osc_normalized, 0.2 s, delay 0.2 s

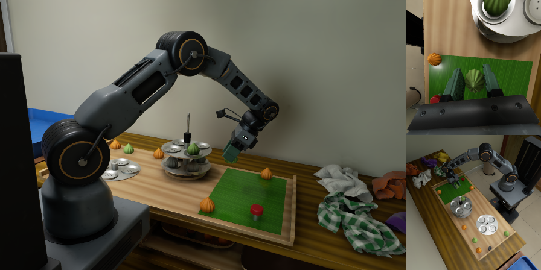R 479 -228 143, -13 48 -87, 97 24 -1, 37. Base. Camera -344 -404 466, 91 30 -30, 33 -94 7

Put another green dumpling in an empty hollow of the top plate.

[0.180, 0.236, 0.053, -0.006, 0.001, 0.084, 0.23, 0.000, 0.000, 0.000]
